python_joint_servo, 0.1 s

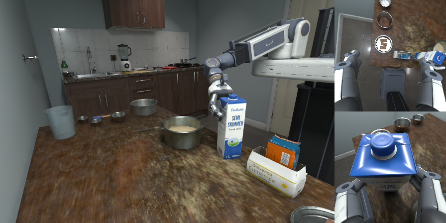R joints 9 72 53 55 -67 -5, 576 -66 162, 33 71 -62, 91 -42 0, 61, tips 0 -45 145, 12 33 146, -12 33 146. L joints 19 110 28 14 -88 78, 553 277 391, 42 -12 -90, 4 -99 15, 126, tips 0 75 145, 12 -74 147, -12 -74 147. Torso joints 701. Camera 1067 316 380, -49 -81 -32, -85 53 -4
right.servo_j([0.156, 1.258, 0.053, 0.963, -1.164, -0.091])
right.gripper.move(0.061)
right.move_thumb(0.000, -0.045, 0.145)
right.move_index(0.012, 0.033, 0.146)
right.move_middle(-0.012, 0.033, 0.146)
left.servo_j([0.326, 1.916, 0.028, 0.247, -1.537, 1.357])
left.gripper.move(0.126)
left.move_thumb(0.000, 0.075, 0.145)
left.move_index(0.012, -0.074, 0.147)
left.move_middle(-0.012, -0.074, 0.147)
torso.move(0.701)

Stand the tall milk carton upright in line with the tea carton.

right.servo_j([0.157, 1.257, 0.053, 0.964, -1.165, -0.091])
right.gripper.move(0.047)
right.move_thumb(0.000, -0.039, 0.145)
right.move_index(0.012, 0.028, 0.145)
right.move_middle(-0.012, 0.028, 0.145)
